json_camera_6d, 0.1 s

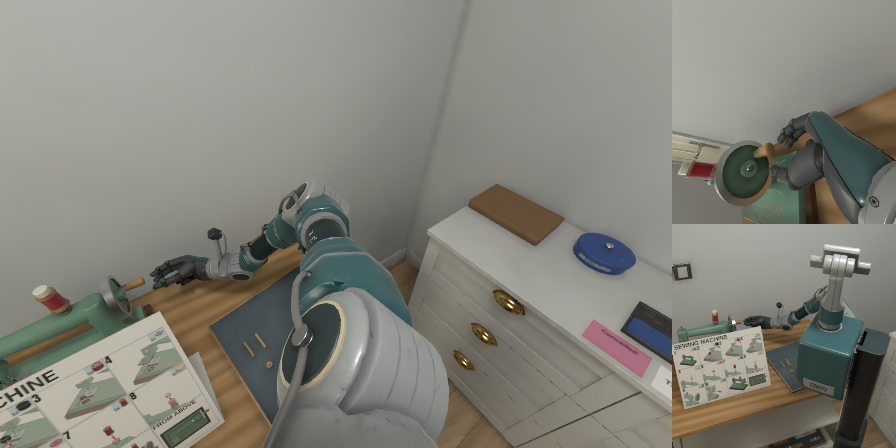R -460 145 731, -81 44 -39, -54 -30 79, 35, tips 15 22 125, 24 72 125, 6 72 125, -10 40 66, -21 39 59. Base. Head -80 43. Camera 753, 0 -73 -68
{"arm": {"position": [-0.460, 0.145, 0.731], "rotation": [-0.226, -0.850, -0.476, -0.541, -0.297, 0.787], "gripper": 0.035, "thumb": [0.015, 0.022, 0.125], "index": [0.024, 0.072, 0.125], "middle": [0.006, 0.072, 0.125], "ring": [-0.010, 0.040, 0.066], "little": [-0.021, 0.039, 0.059]}, "base": [0.000, 0.000, 0.000], "head": [-1.398, 0.745]}

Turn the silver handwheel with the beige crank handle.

{"arm": {"position": [-0.463, 0.140, 0.729], "rotation": [-0.124, -0.796, -0.592, -0.567, -0.433, 0.701], "gripper": 0.036, "thumb": [0.015, 0.021, 0.125], "index": [0.024, 0.072, 0.126], "middle": [0.006, 0.073, 0.125], "ring": [-0.010, 0.040, 0.066], "little": [-0.021, 0.039, 0.059]}, "base": [0.000, 0.000, 0.000], "head": [-1.398, 0.745]}
